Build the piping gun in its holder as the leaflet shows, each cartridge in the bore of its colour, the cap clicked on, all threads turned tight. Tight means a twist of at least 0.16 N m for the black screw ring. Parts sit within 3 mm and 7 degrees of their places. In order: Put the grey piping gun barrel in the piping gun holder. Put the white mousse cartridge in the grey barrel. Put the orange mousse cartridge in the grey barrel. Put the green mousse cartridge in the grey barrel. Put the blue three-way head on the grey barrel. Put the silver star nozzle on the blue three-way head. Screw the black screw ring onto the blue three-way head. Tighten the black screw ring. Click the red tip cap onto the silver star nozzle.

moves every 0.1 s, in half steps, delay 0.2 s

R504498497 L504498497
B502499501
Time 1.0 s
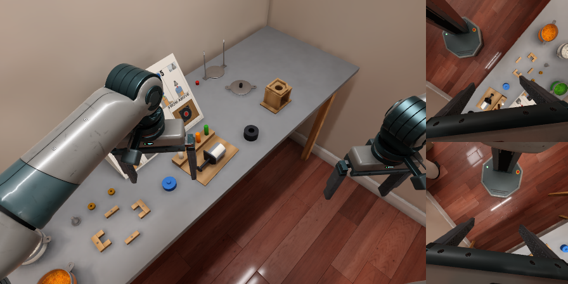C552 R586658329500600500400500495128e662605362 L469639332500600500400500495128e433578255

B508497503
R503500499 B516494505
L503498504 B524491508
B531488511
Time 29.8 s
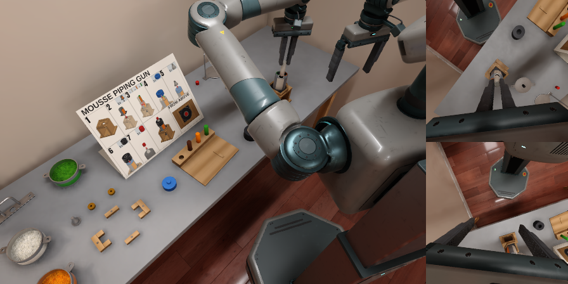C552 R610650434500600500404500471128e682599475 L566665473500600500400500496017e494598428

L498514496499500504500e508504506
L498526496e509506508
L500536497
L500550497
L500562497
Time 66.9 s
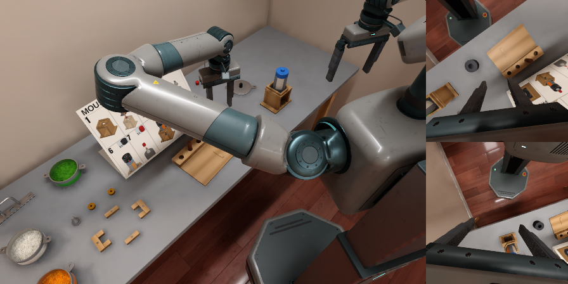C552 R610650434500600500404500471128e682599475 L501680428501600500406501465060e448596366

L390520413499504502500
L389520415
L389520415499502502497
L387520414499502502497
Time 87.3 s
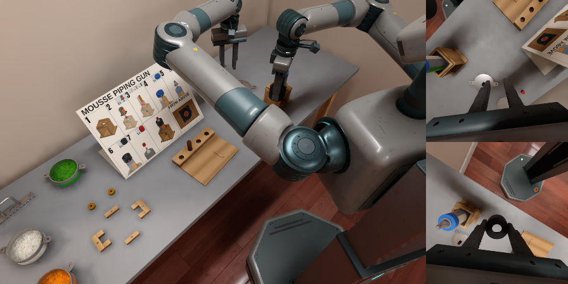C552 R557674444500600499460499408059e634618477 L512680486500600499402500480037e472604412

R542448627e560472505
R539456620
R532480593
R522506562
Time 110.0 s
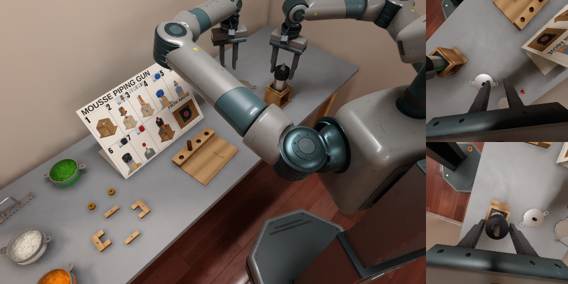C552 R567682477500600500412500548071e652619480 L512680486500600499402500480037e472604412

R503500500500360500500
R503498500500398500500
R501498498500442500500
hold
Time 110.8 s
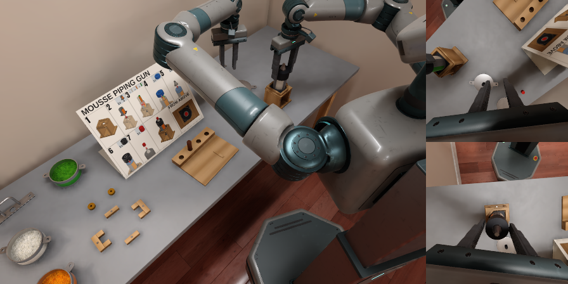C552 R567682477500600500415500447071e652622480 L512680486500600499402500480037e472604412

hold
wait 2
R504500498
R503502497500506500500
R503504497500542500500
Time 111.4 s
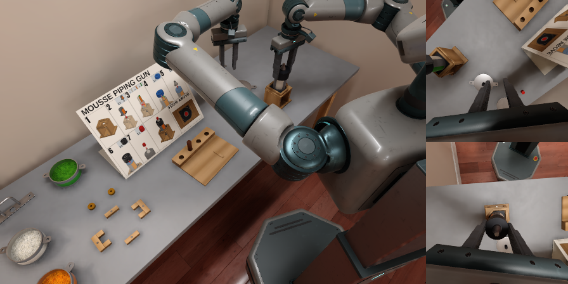C552 R567682477500600500415500447058e652622480 L512680486500600499402500480037e472604412

R503504497500582500500
R504504498500614500500e503492500
R503502500500628500500
R503502500500634500500
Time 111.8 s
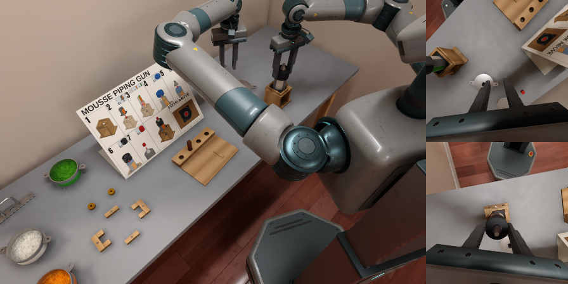C552 R567682477500600500407500463058e652621480 L512680486500600499402500480037e472604412

R503502500500636500500
R503502500500638500500
R503502500500638500500
R504502498500638500500
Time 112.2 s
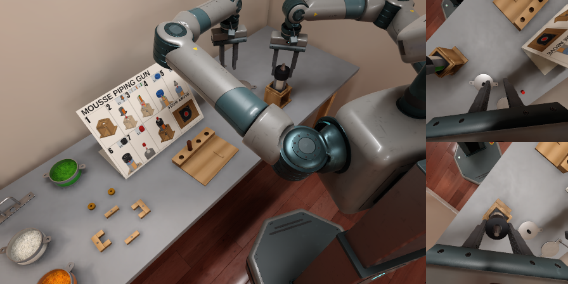C552 R567682477500600500405500532058e652619480 L512680486500600499402500480037e472604412

R504502498501638498500
R503502500501638498500
R503502500501638498500e497484497
R503502500500638500500
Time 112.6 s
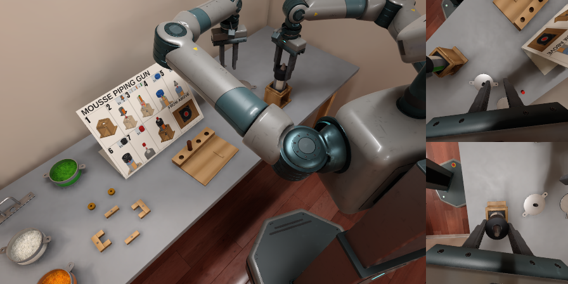C552 R567682477500600499453500588058e652618480 L512680486500600499402500480037e472604412

R503502500500638500500
R503502500501638498500
R504502498501638498500
R504502498501638498500
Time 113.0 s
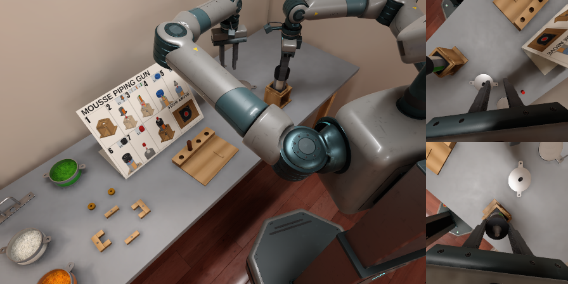C552 R567682477500600500535501594058e652615480 L512680486500600499402500480037e472604412

R504502498500638500500
R503502500500638500500
R503502500500634500500
R504500498498620499500
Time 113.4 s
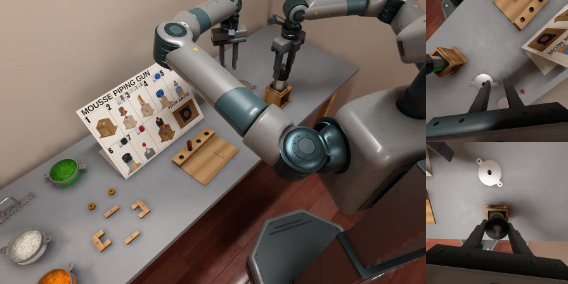C552 R567682477500600500585500553058e652614479 L512680486500600499402500480037e472604412

R504500498498602499500
R503500500501582498500
R503500500501568498500e494490498
R503500500500546500500
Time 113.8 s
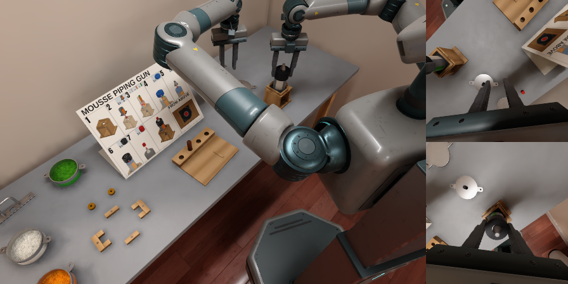C552 R567682477500600500600500490059e652612479 L512680486500600499402500480037e472604412

R503500497500526500500
hold
hold
hold
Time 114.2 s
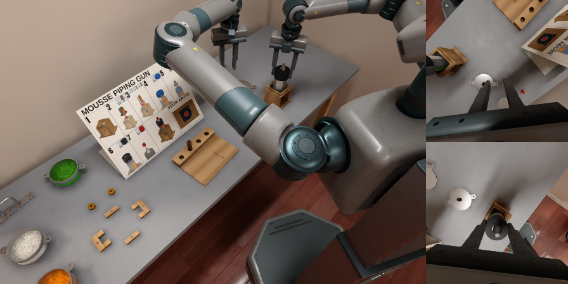C552 R567682477500600500593500463058e652610479 L512680486500600499402500480037e472604412

hold
R503500500500506500516 L499498502500494500500
L493496505500486500500
L485496509500474500500
R501494498500502500500 L479494514500464500500
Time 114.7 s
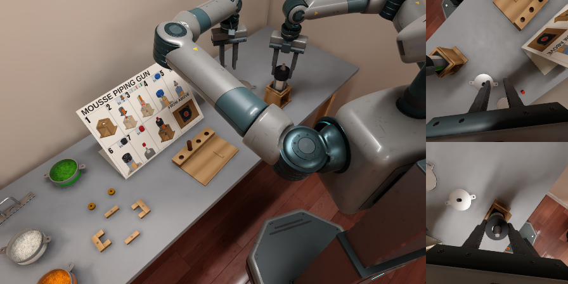C552 R567682477500600500593500462066e652610479 L512680486500600499402500479037e472604412

R503478497 L476494517500456500500
R503458497 L474492520502452501500e511496509
R508430499 L472492519502452501500e511494509
R520410504 L472492519502450501503
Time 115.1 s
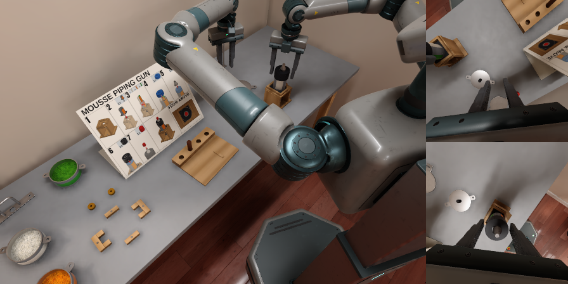C552 R567682477500600500592500460074e652610479 L509679489500600499407500463037e473604412

R554420513 L472492519500450500500
R589446523 L471492520500450500500
R616474532 L472494521500450500500
R630488536 L474494520500452503500
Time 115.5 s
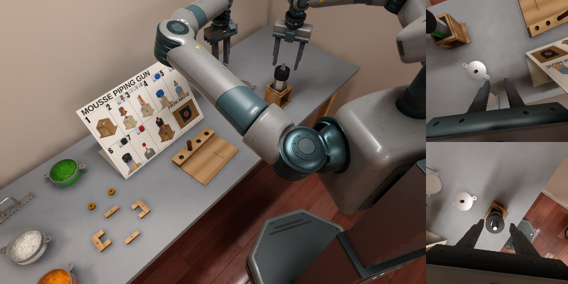C552 R570670478500600500592500460074e655603478 L504679492500600499421500439040e474603413

R635494537e621504490 L474492520500452503500
R633494536 L472492519502452501500
R633500536 L472492519502450501500
R627510534 L472492519500450500500e519498515
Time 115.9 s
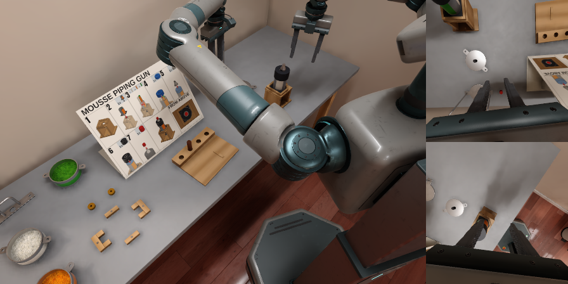C552 R589667484500600500592500460074e674603477 L500678495500600499440499420040e475603414

R608536529 L471492520500450500500
R583562521 L471492520502450501500
R552572512 L471494520502450501500
R526564506 L471494520502450501500
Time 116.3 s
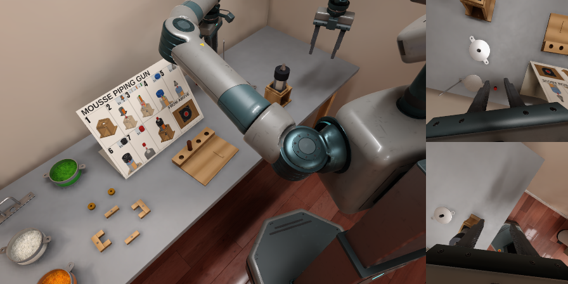C552 R609669489500600500592500460074e693606474 L495677499500600499465499406040e477603416

R508542499 L469494519500452500500
L469494519500452500500
L469492519502450501500
R501500498 L471492517502450501503
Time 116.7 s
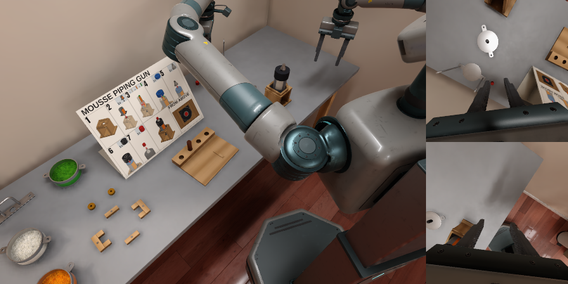C552 R615679491500600500592500460074e698612473 L490676503500600499492499400040e479603418

L472494519502450501500
L471496517500450500500
L469500519500450500500e533514529
L471504520499452502500
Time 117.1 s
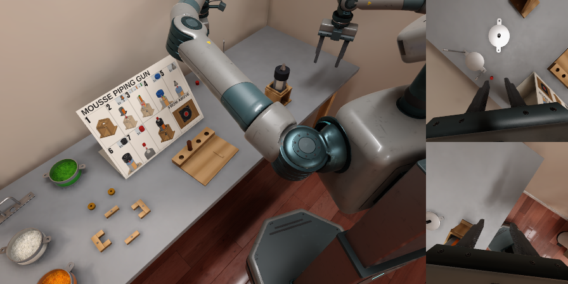C552 R615680491500600500592500460074e699612473 L485675506501600499519499402043e481604420

L472512519500452503500
L472522519500452503500
L472546516502454501500
L474572513502460501500
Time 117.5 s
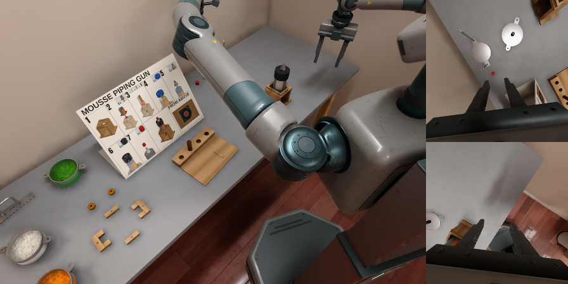C552 R615680491500600500592500460074e699612473 L481676510501600499545499411043e485606424

L484602507502472501500
L493622502e509572520
L498632499
L501628496
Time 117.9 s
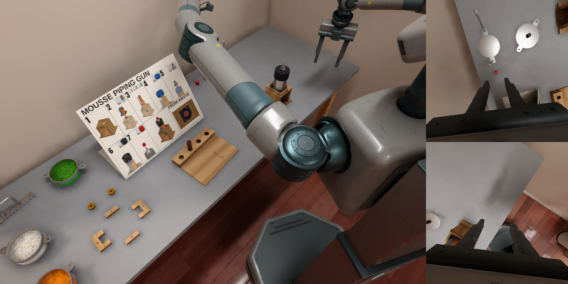C552 R615680491500600500592500460074e699612473 L476689512500600499565499424043e488616428

L501608496
L499582494
L501550496
hold
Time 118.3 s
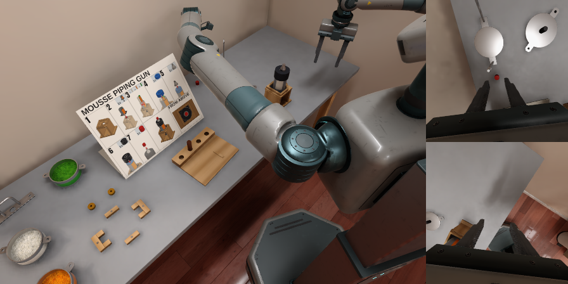C552 R615680491500600500592500460074e699612473 L476707513500600499566499425043e488624429

hold
hold
hold
hold
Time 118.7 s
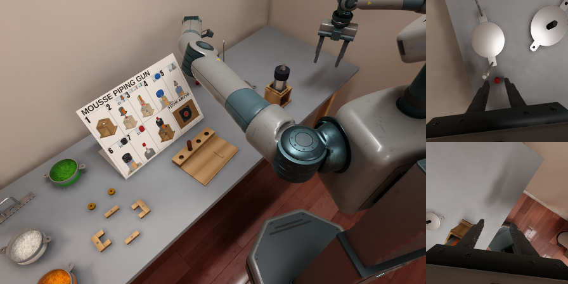C552 R615680491500600500592500460074e699612473 L476713513500600499566500425043e488628429

hold
R497498497 L499498494
L498498493
hold
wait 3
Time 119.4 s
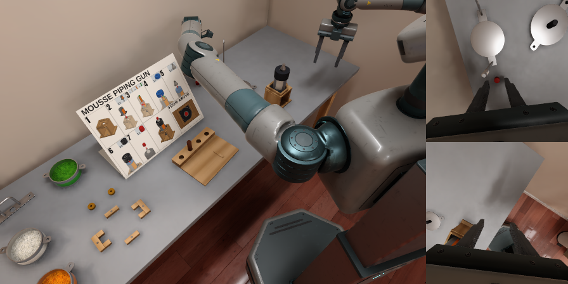C552 R615680491500600500592500460074e698612473 L476713512500600499566500425043e487628429

L503512497
L504526495
L505540497
L505540497
L503530497
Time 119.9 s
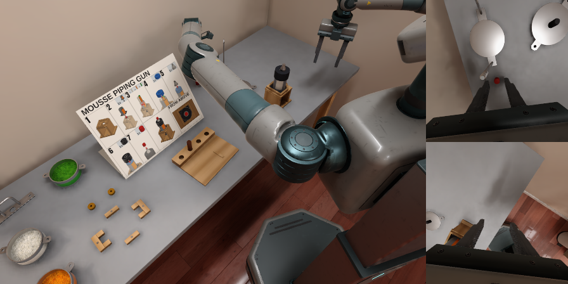C552 R615680491500600500592500460074e698612473 L476716512500600499566500425043e488630429

hold
hold
hold
L501498496501500498467
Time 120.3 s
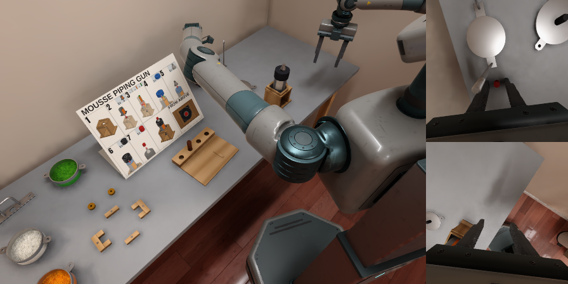C552 R615680491500600500592500460074e698612473 L476721512500600499566500425043e489633430

hold
hold
hold
L501494496
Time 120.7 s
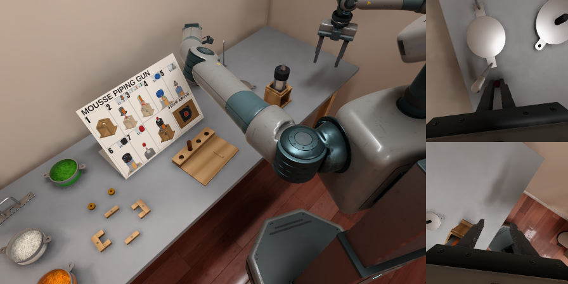C552 R615680491500600500592500460074e698612473 L476721512501600500566499425017e488633430

L501478496
Re496502502 L501454496e506474505
L501422496
L504394495
L507372495
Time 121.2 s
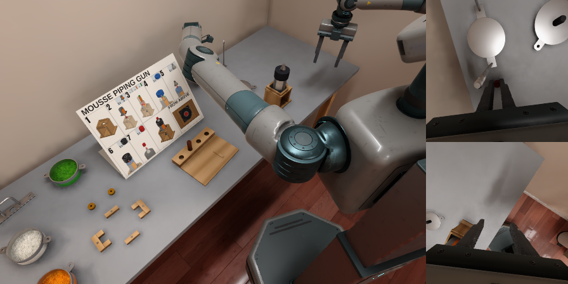C552 R615680491500600500592500460074e698612473 L476718512501600500566499425017e488632429

L512362492500504500500
L523360488499508502500e503424490
L536364481499514502500e502420488
L554370474500522500500e498418483
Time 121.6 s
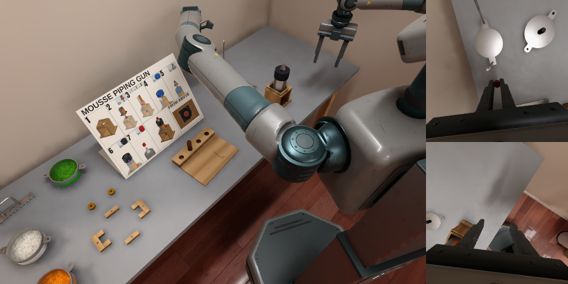C552 R615680491500600500592500460074e698612473 L477700512501600500566500425017e486620427

L572382468498528499500e499422476
L591398461498536499500
L605416456498540499500
L614436451498544499500
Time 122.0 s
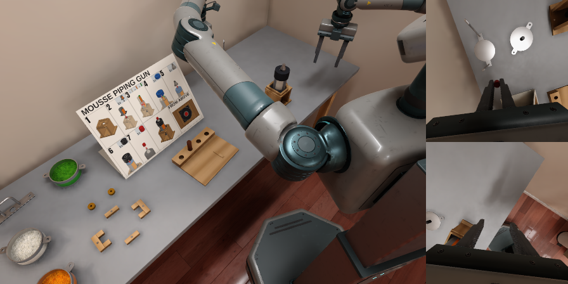C552 R615680491500600500592500460074e698612473 L484680509500600500558500418017e484606423

L620452451498546499500
L623468448498548499500e508466491
L625478447500550500500e511472496
L625484447498550499500e517476501
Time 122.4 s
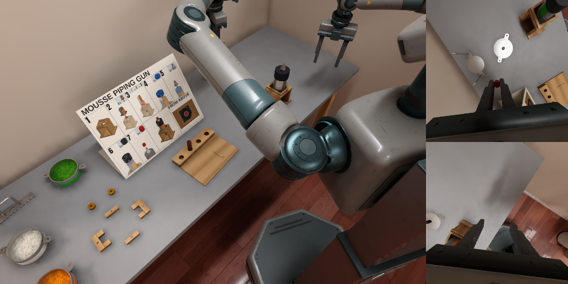C552 R615680491500600500592500460074e698612473 L501668502500600500537500407017e483596419

L627486448500550497500e521480506
L624486449500550497500
L624486449500548497500
L624486449500548500500
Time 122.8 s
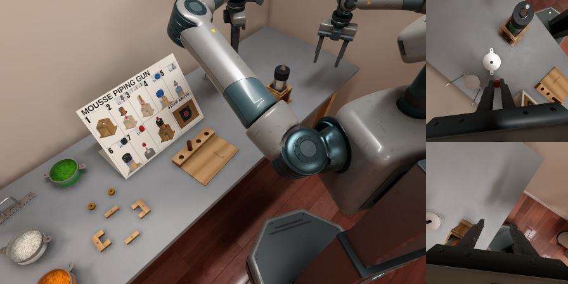C552 R615680491500600500592500460074e698612473 L521665495500600500511500401017e484591418

L624488449498548499500
L624488449498550499500e547484525
L624488449498550499500
L621488449500548500500
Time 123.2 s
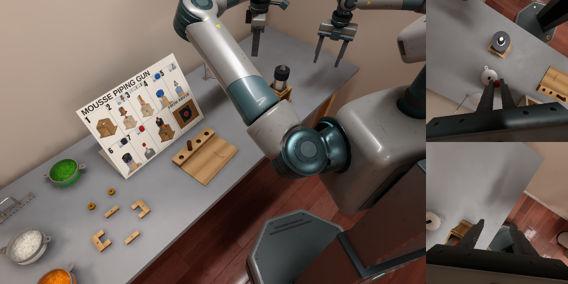C552 R615680491500600500592500460074e698612473 L541663487500600500484500401017e489588420

L613492453500544500500
L584508463500534500500
R500498497 L553524476500522497500
L526524487
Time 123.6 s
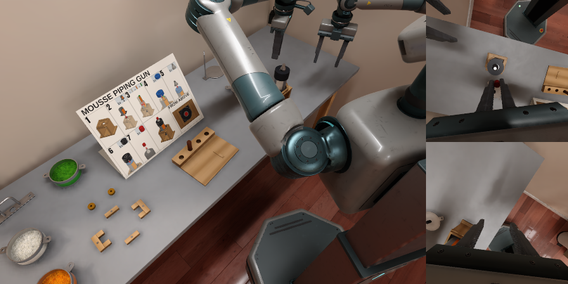C552 R615680491500600500592500460074e698612473 L561662479500600500458500409017e497585423

hold
L502506494
L499500494500500500500
hold
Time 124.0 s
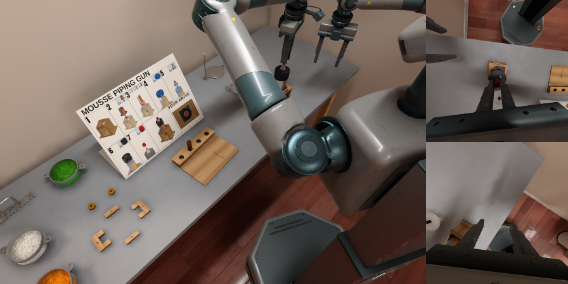C552 R615680491500600500592500460074e698612473 L568665477501600500450500414017e500587426

hold
hold
hold
L498500499
hold
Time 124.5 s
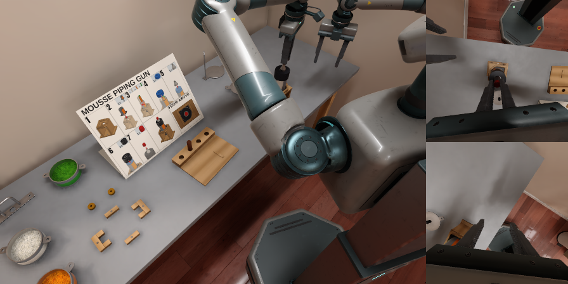C552 R615680491500600500592500460074e698612473 L568665477500600500449500414017e500587426

L498500499
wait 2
L497506497
L498514496
L498522496
L498522496
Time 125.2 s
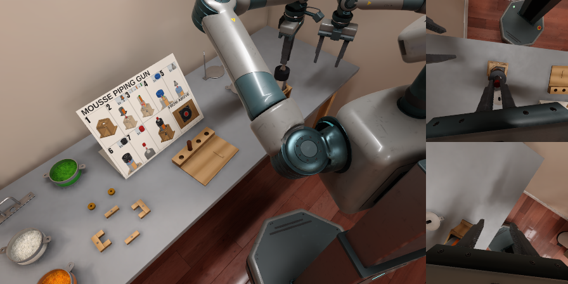C552 R615680491500600500592500460074e698612473 L567666477500600500449500414017e500587426

L500516497
hold
L500502497
hold
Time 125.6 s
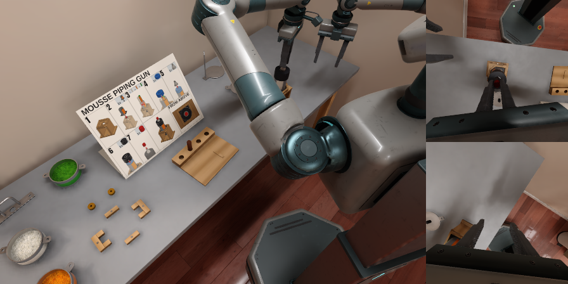C552 R615680491500600500592500460074e698612473 L567669477500600500450500414017e499589427

hold
L500500497499500502511
hold
hold
hold
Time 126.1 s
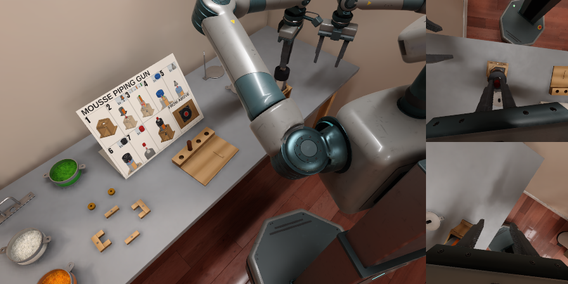C552 R615680491500600500592500460074e698612473 L567670477500600499450499414028e499589427

L497492497
L497482497
L497472497501500498500
L500468497
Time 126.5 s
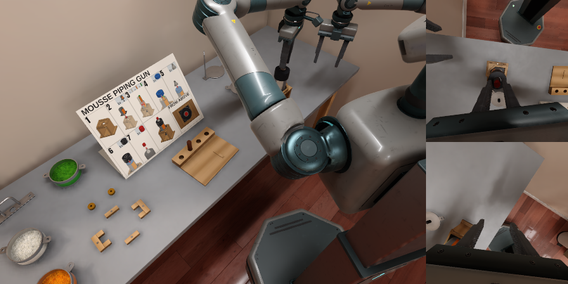C552 R615680491500600500592500460074e698612473 L567669477500600499450499414028e500589427

L500472497e502486494
hold
hold
hold
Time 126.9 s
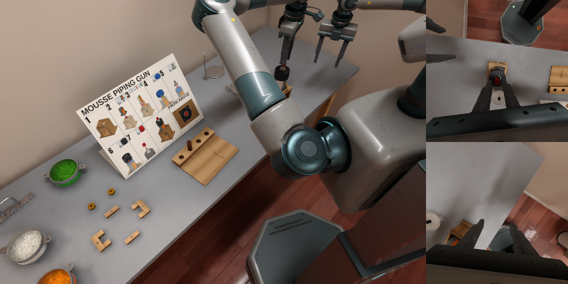C552 R615680491500600500592500460074e698612473 L567665477500600500449500414028e500587426

hold
L497498497502500501472
hold
hold
hold
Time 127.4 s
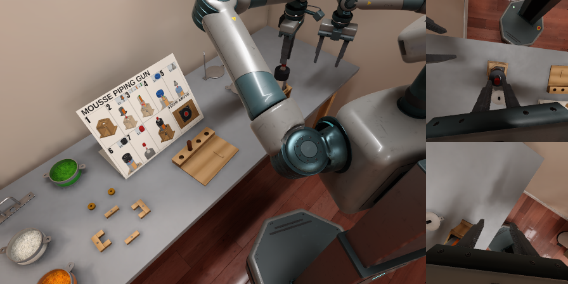C552 R615680491500600500592500460074e698612473 L567665477500600500450500414020e500586426

L500500497
L500510497
L500522497
L500530497
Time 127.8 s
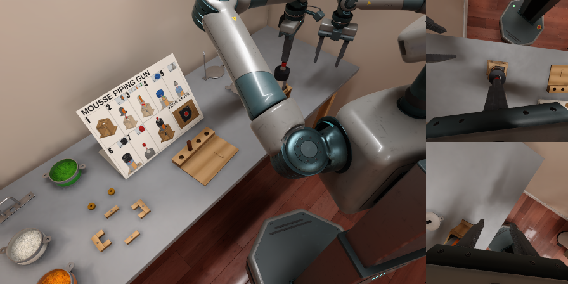C552 R615680491500600500592500460074e698612473 L567665477500600500450500414000e500586425

L500532497
L498532496
L498530496
L500518497
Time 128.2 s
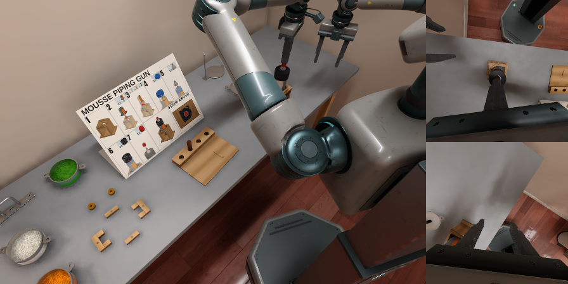C552 R615680491500600500592500460074e698612473 L567666477500600501450501414000e500587426

L500506497
L500496497
L500486497
L500484497
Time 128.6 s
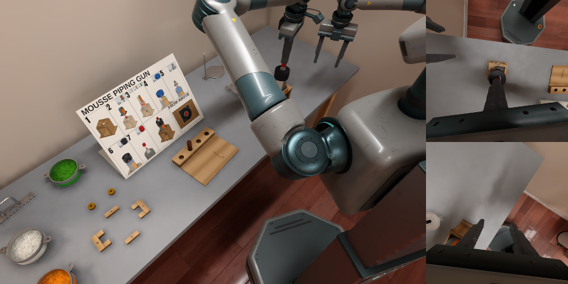C552 R615680491500600500592500460074e698612473 L567666477500600500450500414000e500587426

L500486497500500500530
hold
L498496496
hold
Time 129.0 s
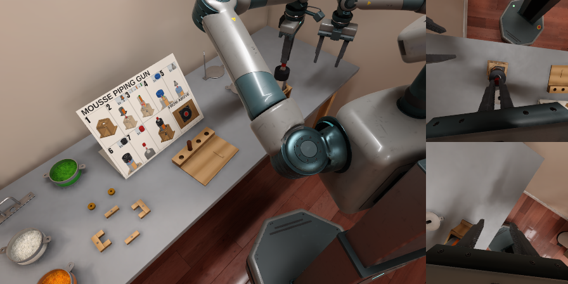C552 R615680491500600500592500460074e698612473 L567665477500600500450500414027e500587426

hold
L500508497
L500516497
L500524497
L500524497
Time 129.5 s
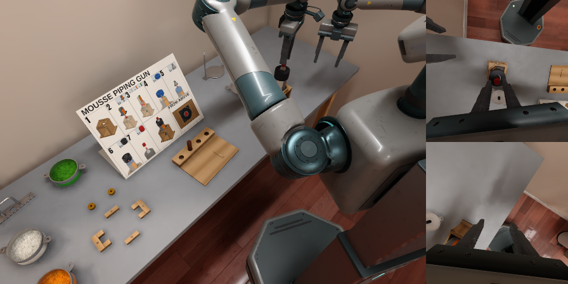C552 R615680491500600500592500460074e698612473 L567665477500600500450500414030e500586426

L498518496
hold
hold
hold
